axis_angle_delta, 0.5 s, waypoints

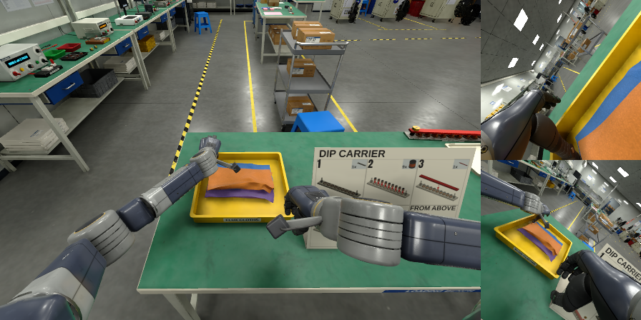R 373 -123 182, 8 4 -100, 99 9 9, 31, tips 15 24 124, 21 70 125, 4 70 125, -13 70 122, -27 73 109. L 757 115 41, 45 21 -87, -89 20 -42, 96, tips 16 11 123, 21 -105 124, 4 -106 125, -12 -107 122, -28 -103 103. Base. Head 0 43. Camera 116 -1 613, 73 0 -68, 0 -100 0

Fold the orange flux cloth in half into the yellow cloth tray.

right position: 0.0 0.0 0.0; gripper: 7.2; thumb: 0.0 -2.4 0.0; index: 0.0 2.4 0.0; middle: 0.0 2.1 0.1; ring: 0.0 1.9 0.1; little: -0.1 2.3 -0.2
left position: 0.2 0.1 1.2; rotation: -0.16 -0.98 0.14 0.4; thumb: 0.0 0.0 0.0; index: 0.0 0.0 0.0; middle: 0.0 0.0 0.0; ring: 0.0 0.0 0.0; little: 0.0 -0.2 0.0
base: 0.0 0.0 0.0
head: 0.1 0.0
